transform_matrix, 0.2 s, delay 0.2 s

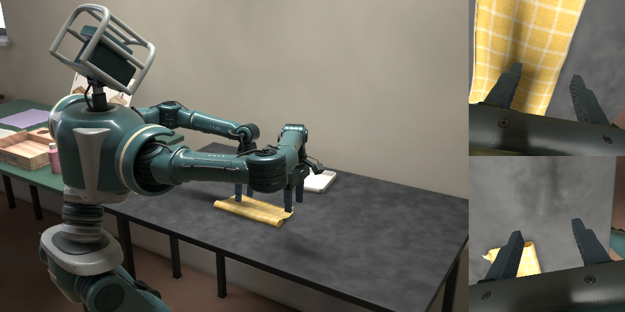R 413 -359 916, 0 0 -100, -96 -30 0, 60. L 437 -114 844, -15 -4 -99, -95 -27 15, 60. Base. Camera -573 -1292 1620, 59 71 -38, 76 -65 -3
right matrix: 0.296 -0.955 -0.001 0.413 -0.955 -0.296 -0.002 -0.359 0.001 0.001 -1.000 0.916; gripper: 0.060
left matrix: 0.270 -0.952 -0.146 0.437 -0.963 -0.267 -0.042 -0.114 0.001 0.152 -0.988 0.844; gripper: 0.060
base: 0.000 0.000 0.000

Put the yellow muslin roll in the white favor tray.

right matrix: 0.305 -0.952 0.005 0.400 -0.952 -0.305 -0.002 -0.371 0.004 -0.004 -1.000 0.921
left matrix: 0.272 -0.952 -0.144 0.430 -0.962 -0.268 -0.042 -0.122 0.001 0.150 -0.989 0.844
